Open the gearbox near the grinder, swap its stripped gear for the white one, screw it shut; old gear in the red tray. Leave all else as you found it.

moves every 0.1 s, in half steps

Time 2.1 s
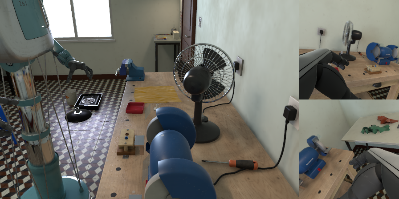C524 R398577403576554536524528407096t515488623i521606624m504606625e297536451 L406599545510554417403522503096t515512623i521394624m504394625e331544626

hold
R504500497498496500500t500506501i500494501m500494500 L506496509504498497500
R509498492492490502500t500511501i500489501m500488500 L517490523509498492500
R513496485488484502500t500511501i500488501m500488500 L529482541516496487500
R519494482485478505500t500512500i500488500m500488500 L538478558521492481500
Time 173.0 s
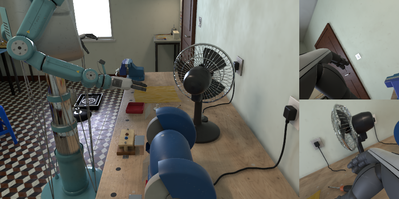C524 R483598513555544571581496441076t515501625i521592625m504592625e373546486 L398582675571566525450572451096t515512623i521394624m504394625e294548615

R484490499502502500500
hold
hold
hold
B499495494
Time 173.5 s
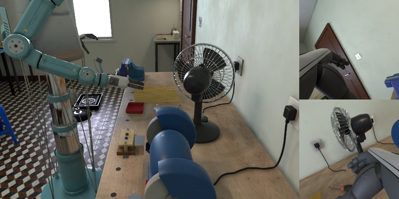C524 R480596513556543571580497440076t515501625i521592625m504592625e370545486 L398582675571566525450572451096t515512623i521394624m504394625e294548615

B499488484
B498479473
B496471463
B495464453
R500500498 B494458445
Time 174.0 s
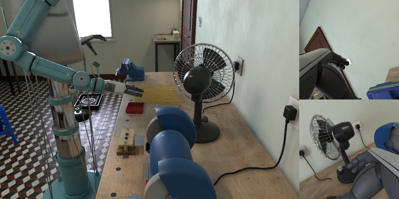C524 R480596489564543564572497431076t515501625i521592625m504592625e368545475 L418582659573566517445572457096t515512623i521394624m504394625e307548613

L500500498 B492453438
B491449432
B491445428
B491443425
B490443424
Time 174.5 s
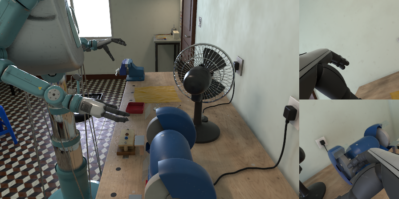C524 R471596442577543548554497416076t515501625i521592625m504592625e357545452 L451582621575566499436572472096t515512623i521394624m504394625e335548600

B490443425
B490445427
B491448431
B492452436
B493457443
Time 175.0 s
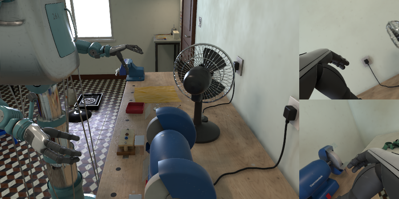C524 R443596385588543522526497403076t515501625i521592625m504592625e340545431 L478582562571566477431572492096t515512623i521394624m504394625e359548580

B495463451
B496470460
B497477470
B498485480
B499494491
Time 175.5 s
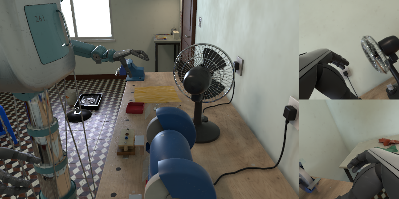C524 R425596363590543510512497401076t515501625i521592625m504592625e329545423 L484582534567566467430572502096t515512623i521394624m504394625e369548568

R501498504500500500500
hold
hold
hold
hold
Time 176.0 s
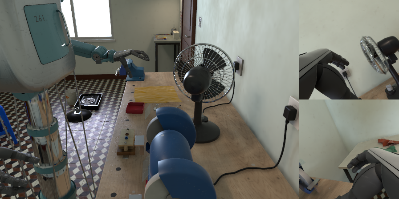C524 R424596363590543509512497401076t515501625i521592625m504592625e329545423 L485582533567566466430572502096t515512623i521394624m504394625e370548568

hold
hold
R509502506496492503500
R519504514495484505500
R531506522491478508500
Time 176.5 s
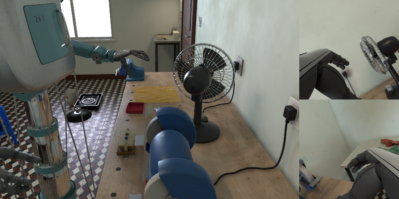C524 R425596364589544512515495401076t515501625i521592625m504592625e328545420 L485582533567566466430572503096t515512623i521394624m504394625e370548568

R539508533490472510500
R547508541488468511500
R548508545488466511500
R549508551486466513500
R550506557486466513500
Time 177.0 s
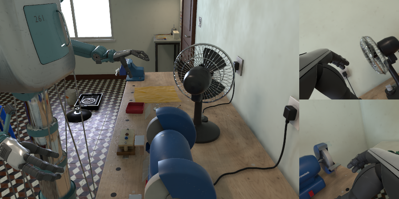C524 R436599375579554530542488410076t515501625i521592625m504592625e329545404 L485582533567566466430572503096t515512623i521394624m504394625e370548568

R551504561486468513500
R550504565486468513500
R551502571486468513500
R548500576486468513500
R547498580484468513500
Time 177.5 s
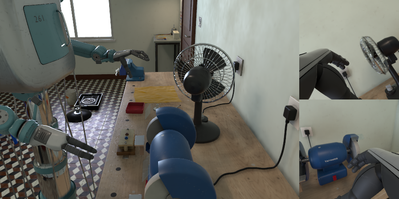C524 R451601395558569544571484431076t515501625i521592625m504592625e338546385 L485582533567566466431572503096t515512623i521394624m504394625e370548568

R543496583482468514500
R541496583482468514500
R538496584483470516500
R534496587481472516500
R532496587481472516500
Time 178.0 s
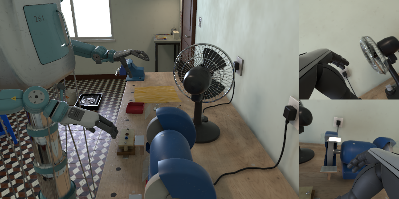C524 R461600418535583543589486456076t515501625i521592625m504592625e359550373 L485582533567566466430572503096t515512623i521394624m504394625e370548568

R530498588481472516500
R528502586479472517500
R525510585477474515500
R525516581477476515500
R525524574474478513500e580518553
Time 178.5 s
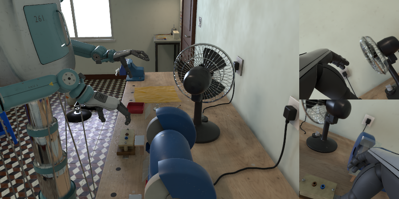C524 R467602438514594532597492479076t515501625i521592625m504592625e382557382 L485582533567566466430572503096t515512623i521394624m504394625e370548568

R524530569472480512500e577514558
R526540556469482510500
R525546544469486508500
R522546530473490506500
R516546517480494504500e538496535
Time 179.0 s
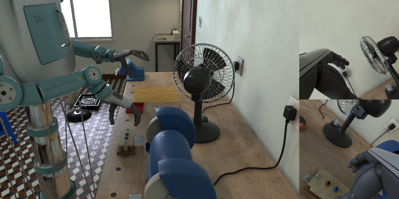C524 R473614453501600504600500497076t515501625i521592625m504592625e399559398 L485582533567566466430572502096t515512623i521394624m504394625e370548568

R509544506490496502500e524494518
R504538501e506498511
R500524500e499502504
hold
hold
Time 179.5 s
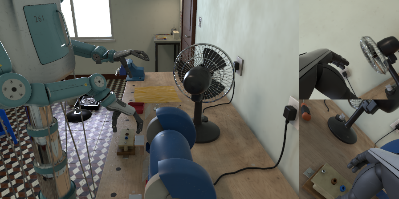C524 R475622454500600500600500499076t515501625i521592625m504592625e402559400 L485582533567566466431572503096t515512623i521394624m504394625e370548568

hold
R500510498t500502500i500497500m501497500
R498522498t500504500i500495500m501496500
R498526500t500504500i500496500
R498524500t500504500
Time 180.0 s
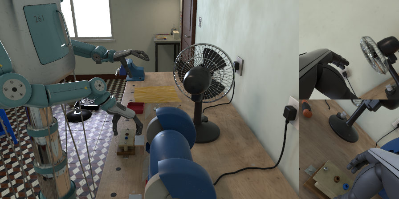C524 R474626454500600500600500499069t515504625i521588625m504588625e402559401 L485582533567566466430572503096t515512623i521394624m504394625e370548568

R500522500t500501500
R500520500t500504500i500497500m500498500
Rt499500500i500499500m499500500
Rt499500500
R500500500t500499500i500501500m500501500
hold
Rt500502500i500497500m500497500
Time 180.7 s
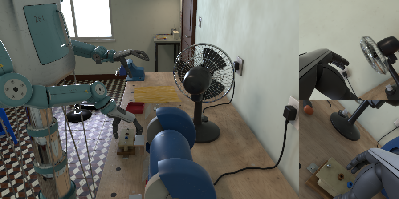C524 R474629454500600500600500499066t515506625i521587625m504588625e402559403 L485582533567566466431572503096t515512623i521394624m504394625e370548568

Rt500504500i500495500m500495500
Rm500495500
Rt500504500i500495500m500495500
Rt500504500i500495500m500495500
Rt500504500i500495500m500495500
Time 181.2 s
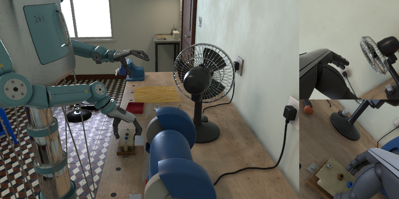C524 R474629454500600500600500499056t515510625i521581625m504582625e402559403 L485582533567566466431572503096t515512623i521394624m504394625e370548568

Rt500504500i500495500m500495500
Rt500499500i500499500m500495500
Rt500503500i500498500m500499500
Rt501510499i500494499m500498499
Rt501518498i500490499m500497499
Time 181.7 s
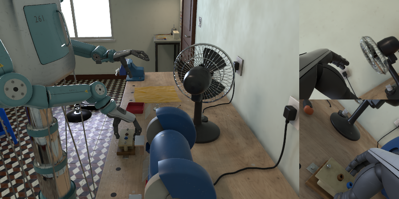C524 R474629454500600500600500499052t515511625i521578626m504578626e402559403 L485582533567566466430572503096t515512623i521394624m504394625e370548568

Rt501518497i500490498m500495498
Rt501519497i499488498m500493498
R500498500i499487498m500492499
R500496500
hold
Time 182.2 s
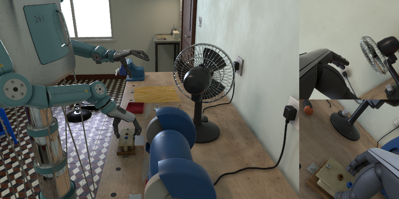C524 R474629454500600500600500499049t515514624i521577625m504578626e401559403 L485582533567566466431572503096t515512623i521394624m504394625e370548568

hold
hold
R502498500
R504498501500498498500
R502496502
R500494500
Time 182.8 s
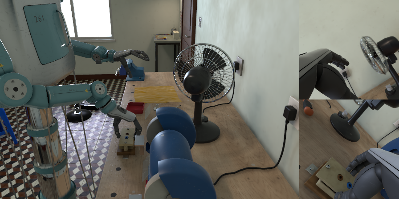C524 R475628454500600500600500500049t515513624i521577625m504578626e402559403 L485582533567566466430572503096t515512623i521394624m504394625e370548568

R500494500
R500496500
R500496500
hold
hold
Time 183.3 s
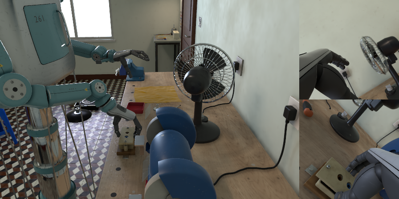C524 R475627454500600500600500500049t515513624i521577625m504578626e402559402 L485582533567566466431572503096t515512623i521394624m504394625e370548568

hold
R500494500 L501508496497506505500t500495501i500505501m500506500
R500488500 L502518489496512511500t500489501i500511501m500511500
R500484500t500518497i500488498 L503528483493518516500t500489501i500512501m500512500
R498482500 L504534479492524520500t500487500i500512500m500512500
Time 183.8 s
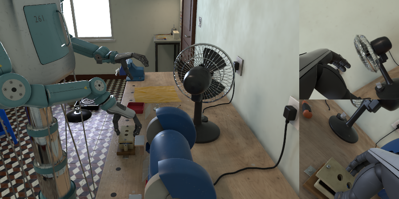C524 R475625454500600500600500500049t515513624i521577625m504578626e401559401 L484587529557570457425566507081t515501624i521406626m504405625e375546574

R492474500 L505540476493526524500t500488500i500511500m500512500
R485468499500500502500 L507542474493528524500t500488500i500511500m500512500
R478464494503504504500 L508542470495528524500t500487500i500511500m500512500
R471466488505508505500e484498473 L510540467497528525500t500488500i500512500m500512500
R456476464507510507500 L513538463499528525500t500490500i500512500m500512500
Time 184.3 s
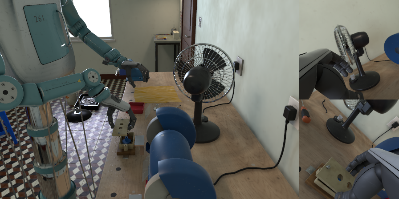C524 R470617453499600502600501497049t515513624i521577625m504578626e398559397 L485597522531576443417550523049t515485624i521421626m504421625e399538589

R444486438510512508500 L516538458501528524500t500491500i500505500m500505500
R449492419508514509500 L518534447505528524500t500498500i500505500m500505500
R459494408506512507500 L517528435511526522500t500497500
R474494401503510505500 L514520418517522521500i500504500m500502500
R485492397503510504500e472462422 L508514400520516518500t501489498i500509498m500504499
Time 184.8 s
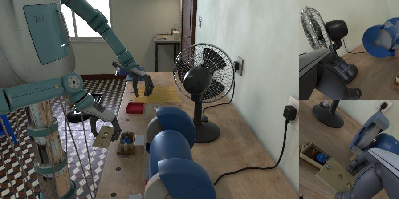C524 R457614429493599509599509486049t515513624i521577625m504578626e385555379 L489606503498585447416528547032t515477624i521431626m504429625e429532585

R495490395500508500500 L499508394521506514500t500499500i500501500m500501500
R503486393498506498500 L488506392522500510500i500498500
R507486394493506497500 L478506392524496505500t499504501e534530436
R506484397493506497500 L474506393523492503500
R502486400493506495500 L471508396525486503500
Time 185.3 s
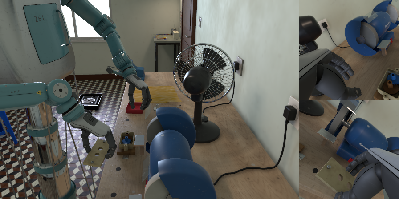C524 R458610400495600506598506479049t515513624i521577625m504578626e380543361 L484609475493594465413511548031t515476625i521430625m504431625e442537569

R497488407491504494500 L467512399527482503500
R493490426491502494500 L466514405527480501500e501550394
R493494446493502493500 L464518413526476499500e495542387
R496498472495500497500 L470520431528474498500e489534388
L477520446526474497500e491520396
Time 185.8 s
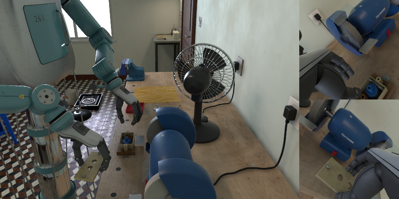C524 R457608385500600500598500478049t515513624i521577625m504578626e375535354 L476613453497599488405501530031t515476625i521430625m504431625e441550540

L485520464524476497500e493510414
L492520481520480498500
L496526493512486498500
L498534498
L498526500
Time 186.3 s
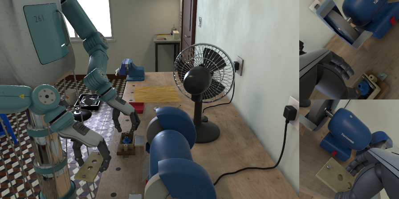C524 R457608385500600500598500478049t515513624i521577625m504578626e375535354 L474621450500600500402500518031t515476625i521430625m504431625e438552525

R500498500 L500510500
hold
hold
L500510502t500496500i500502500m500502500
L498520502t500495499m500501500
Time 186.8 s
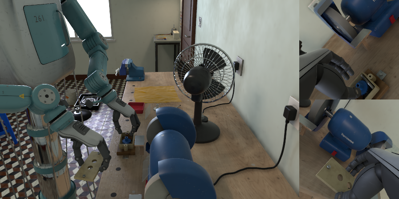C524 R457608385500600500598500478049t515513624i521577625m504578626e375535354 L474623450500600500402500518029t515475625i521431625m504431625e438552524

L496524503t501485496i500509498m500505498
L498524502t500497500i500501500m500501500
L500522500t501490498i500506499m500503499
L500520498t500506502i500498501m500500501
Lt500505501
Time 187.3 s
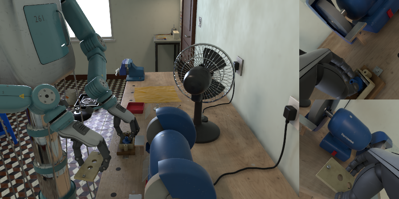C524 R457608385500600500598500478049t515513624i521577625m504578626e375535354 L474628450500600500402500518017t516467623i521436625m504434625e436553522

L500504502
hold
hold
Lt500497500i500502500m500503500
Lt500495500i500505500m500505500
Lm500505500
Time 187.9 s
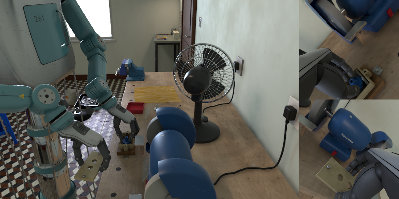C524 R457608385500600500598500478049t515513624i521577625m504578626e375535354 L474629450500600500402500518019t515470624i521436625m504436625e435553522

Lt500496500i500505500m500505500
Lt500496500i500505500m500505500
Lt500496500i500505500m500505500
Rt502518498m501492498 Lt500496500i500505500m500505500
Lt500501500i500500499m500505500
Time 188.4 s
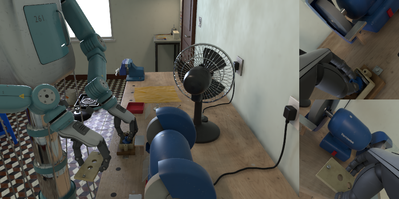C524 R457608385500600500598500478049t515513624i521577625m504578626e375535354 L474628450500600500402500518007t515465625i521442626m504443626e435553522

Lt500499499i500502499m500501499
Lt500494498i500504499
Lt501489497i500507499m500501499
Lt500491498i499506499
L500498500i499505498
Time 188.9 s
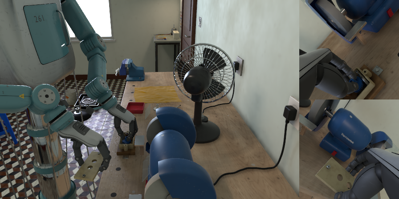C524 R457608385500600500598500478049t515513624i521577625m505577625e375535354 L474628450500600500402500518005t515464624i522444626m504444625e435553522

L500488500t500494498m500503498
L500476500
L500466500e515492511
L500462500
L500462500
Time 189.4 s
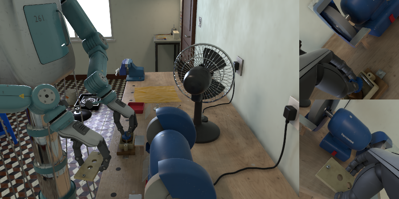C524 R457608385500600500598500478049t515513624i521577625m505577625e375534354 L474622450500600500402500518005t515464624i521444625m504444625e438552525

L500466500
L500478500t501492498i500505498m500502500
L500492500
hold
Li499506498
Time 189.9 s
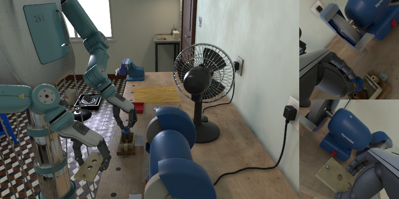C524 R457608385500600500598500478049t515513624i521577625m505577625e375534354 L474617450500600500402500518005t516463624i521444625m504444625e439551526

L500498500m501503498
L500480500t500492497
L507464503500498500500
L533460510498494502500t500491497
L558470517498490502500i500507498
